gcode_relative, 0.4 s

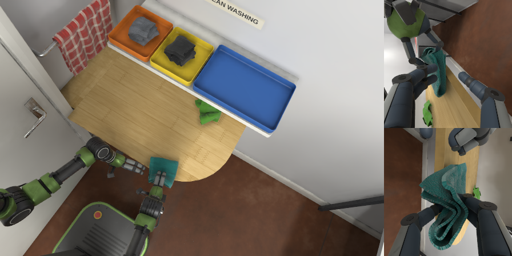R 468 -124 19, 83 28 -49, 46 15 87, 8, tips 0 -9 141, 12 16 145, -12 15 145. L 436 -23 24, 19 -86 -47, -10 46 -88, 39, tips 0 29 145, 12 -28 147, -12 -28 147. Base. Camera 256 -249 1284, 36 9 -93, 50 -86 11

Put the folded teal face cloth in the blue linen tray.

T1 G91 G1 X-1.0 Y-0.5 Z0.8 A0.0 B-0.9 C0.0 S12.4
T1 M100 (thumb) 0.0 -5.5 2.6
T1 M100 (index) 0.0 4.8 2.1
T1 M100 (middle) 0.0 3.8 2.1
T2 G91 G1 X0.0 Y0.0 Z0.0 A0.0 B0.0 C0.0 S39.7
